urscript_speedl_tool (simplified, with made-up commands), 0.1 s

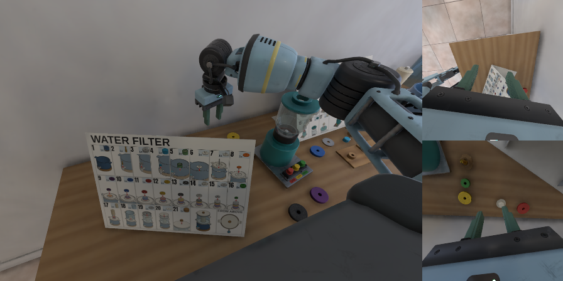R 6 378 445, -3 100 4, -80 0 -60, 41. L -436 228 121, 0 100 -1, -2 1 100, 61. Base. Head -21 48. Camera 556, 0 74 67, 100 0 0

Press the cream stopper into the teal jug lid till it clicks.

right: speedl(in_tool([-0.085, 0.057, 0.196, 0.00, 0.00, 0.00]), a=5)
right: rq_move(160)
left: speedl(in_tool([0.000, 0.000, 0.000, 0.00, 0.00, 0.00]), a=5)
left: rq_move(112)
set_base([0.000, 0.000, 0.00])
set_head([0.00, 0.00])
